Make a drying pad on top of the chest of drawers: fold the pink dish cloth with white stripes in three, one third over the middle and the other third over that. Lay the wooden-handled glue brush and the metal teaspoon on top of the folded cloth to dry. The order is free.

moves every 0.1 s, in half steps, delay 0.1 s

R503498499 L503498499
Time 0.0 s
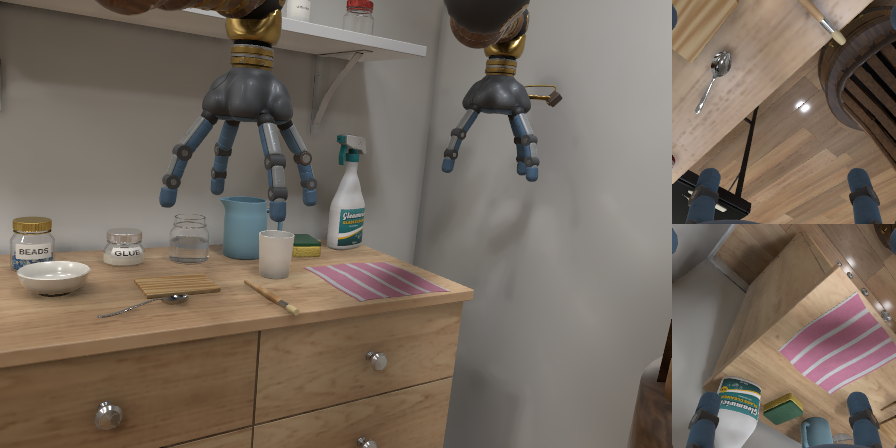C511 R578513525500600500416500446195t500390679i609500679m500609679r391500679e543452427 L468527444500600500584500554195t500610679i610500679m500390679r390500679e448463342

R503504499 L501504498
R503516499e500516504 L501516498e499516504
R503532497e499532504 L501530498e498532506
R501544498e501542503 L501542498e500542504
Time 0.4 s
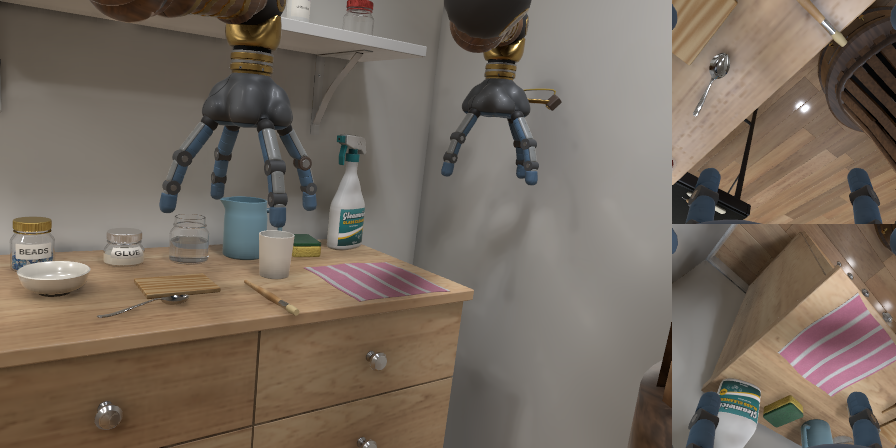C511 R578516525500600500416500446195t500390679i609500679m500609679r391500679e544453427 L468530444500600500584500554195t500610679i610500679m500390679r390500679e448464342

R500550500e504544501 L501550498e503542503
R503546499e503542503 L501546498e500540504
R503540497e500538504 L503540499e499538504
R501536498e499536504 L503536499e500538504
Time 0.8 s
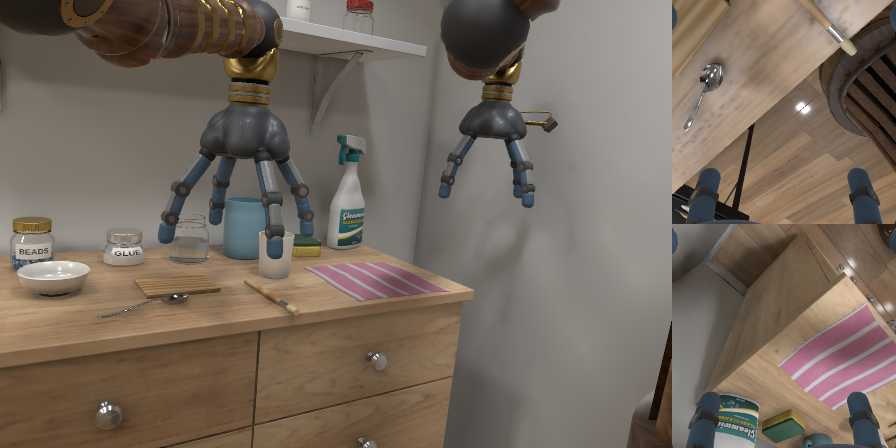C511 R578526525500600500416500446195t500390679i609500679m500609679r391500679e544463427 L468541444500600500584500554195t500610679i610500679m500390679r390500679e448474342

R501536498e499536504 L503534499e500538504
R501536498e500538504 L501536498e498538506
R503532499e498538506 L501532498e496536505
R503520499e497528507 L501520498e493530506
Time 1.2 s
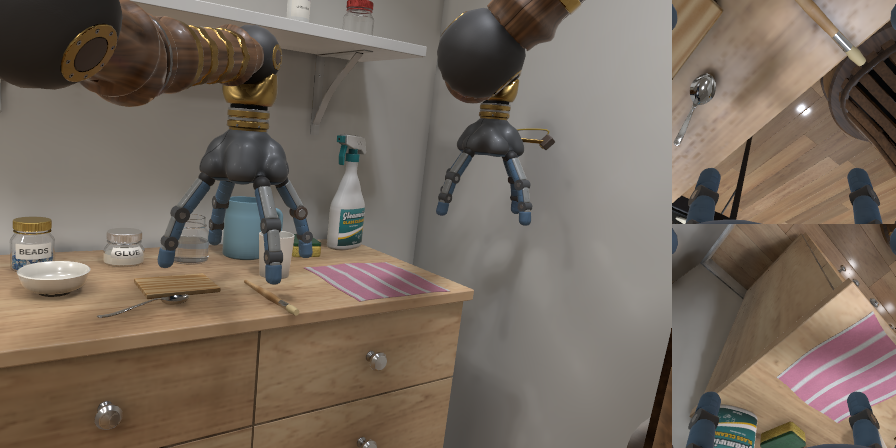C511 R578535525500600500416500446195t500390679i609500679m500609679r391500679e544472427 L468549444500600500584500554195t500610679i610500679m500390679r390500679e448483342

hold
hold
hold
hold
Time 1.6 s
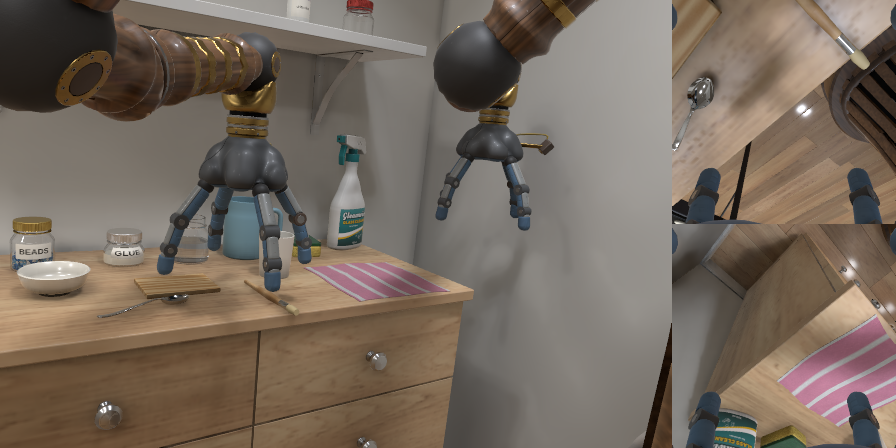C511 R578536525500600500416500446195t500390679i609500679m500609679r391500679e543476427 L468551444500600500584500554195t500610679i610500679m500390679r390500679e447487342

hold
Re510506502
Re529524497
Re545538494
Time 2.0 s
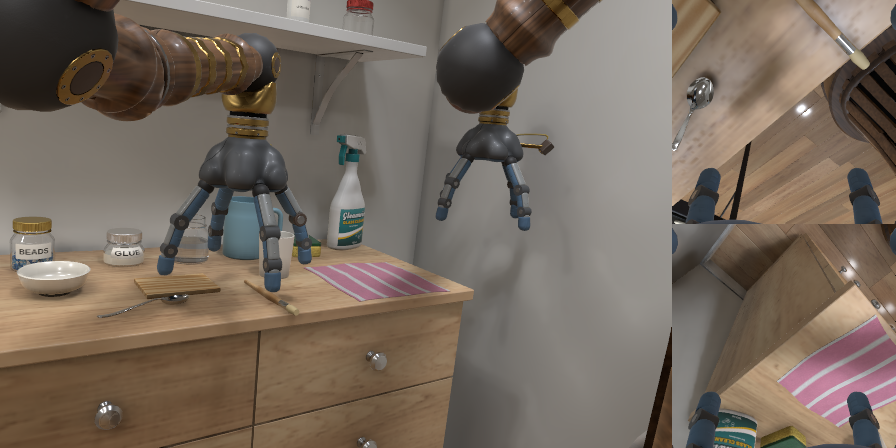C511 R578536525500600500416500446195t500390679i609500679m500609679r391500679e544476427 L468551444500600500584500554195t500610679i610500679m500390679r390500679e448487342

Re550540494
Re551536497
Re550532499
Re549528500
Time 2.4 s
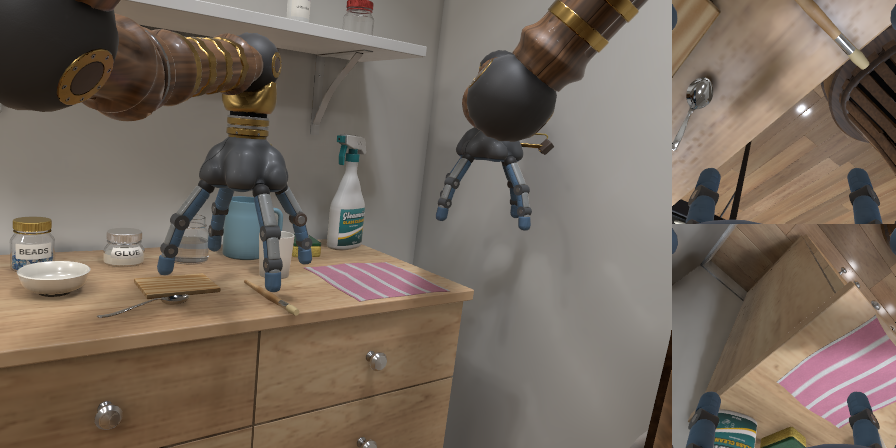C511 R578536525501600500416501446195t500390679i609500679m500609679r391500679e555485425 L468551444500600500584500554195t500610679i610500679m500390679r390500679e448487342

Re549526502
Re546524503
Re545520505
Re543516504
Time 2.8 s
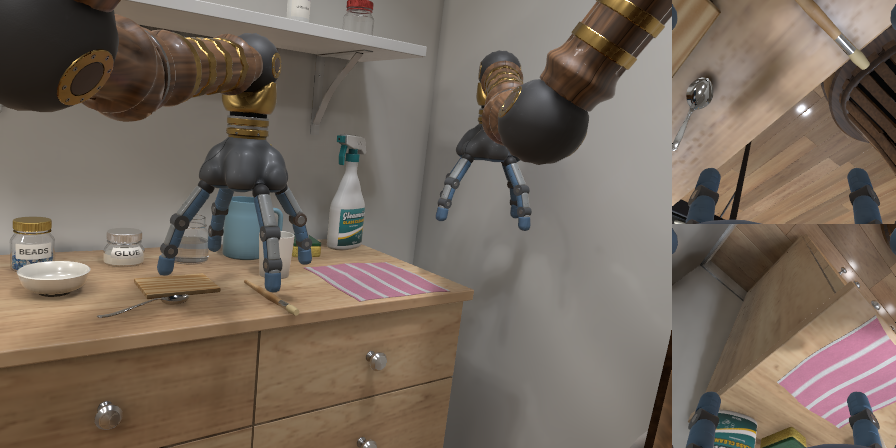C511 R578537525501600500416501446195t500390679i609500679m500609679r391500679e566491425 L468551444500600500584500554195t500610679i610500679m500390679r390500679e448487342

Re541514506
Re538514507
Re538512507
Re536510508
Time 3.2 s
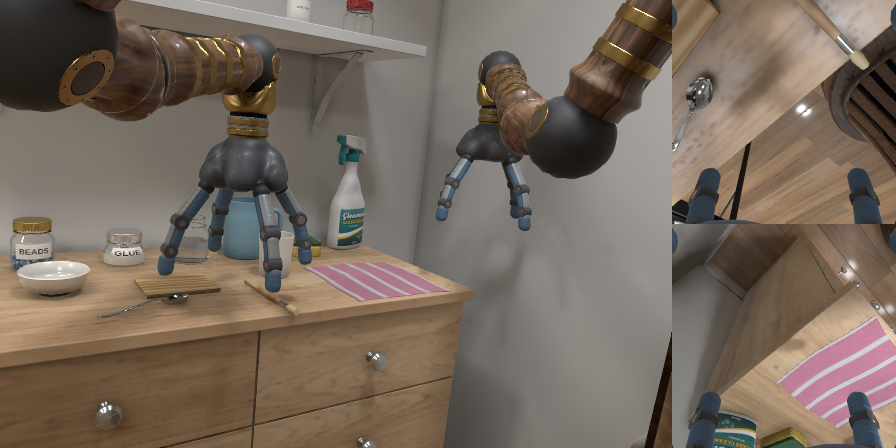C511 R578537525501600500416500446195t500390679i609500679m500609679r391500679e576495425 L468551444500600500584500554195t500610679i610500679m500390679r390500679e448487342

Re534508507
Re532506506
Re529504507
Re529504507
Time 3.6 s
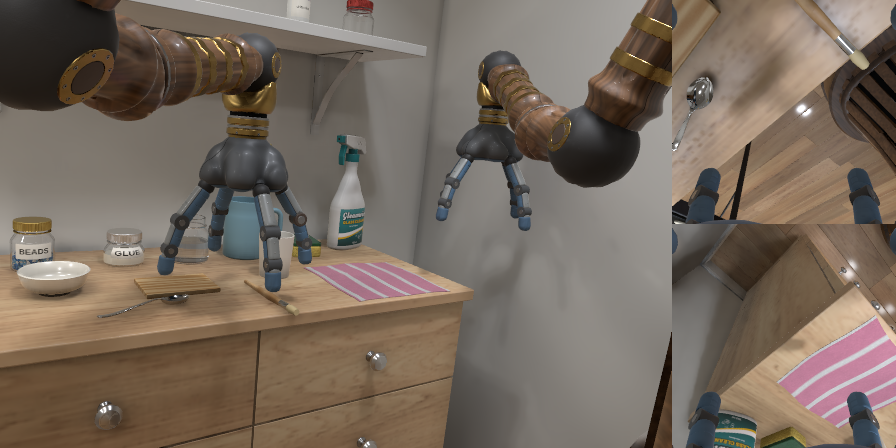C511 R578537525501600500416500446195t500390679i609500679m500609679r391500679e584498426 L468551444500600500584500554195t500610679i610500679m500390679r390500679e448487342

Re527504509
Re525504508
R501498498e525502508
Re525502508
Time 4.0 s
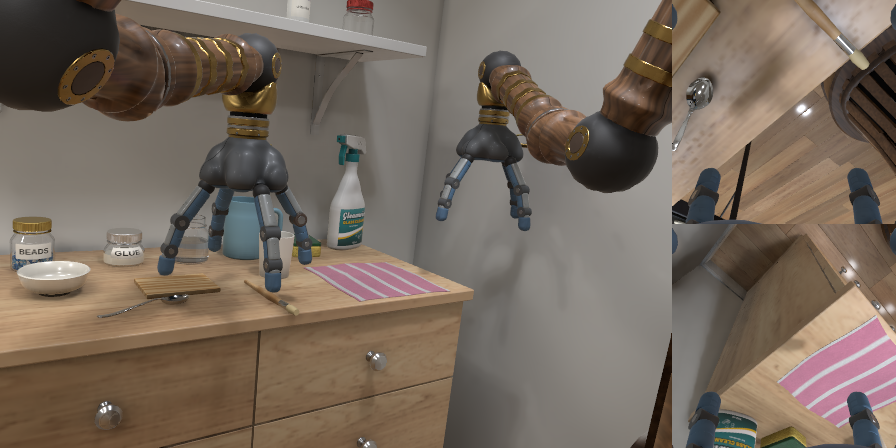C511 R578537525501600500416500446195t500390679i609500679m500609679r391500679e590499427 L468551444500600500584500554195t500610679i610500679m500390679r390500679e448487342

Re522502509
hold
hold
hold
